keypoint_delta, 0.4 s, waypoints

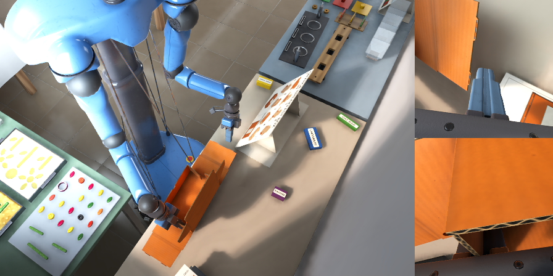R -153 1480 404, 47 87 -12, 50 -15 85, 7. L 65 1419 787, -7 88 -46, 46 44 77, 0. Base. Camera 1507, -2 87 49, 100 2 0

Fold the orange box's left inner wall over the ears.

R499501499505499507499501496 L499526492493495489494493490 B500500500
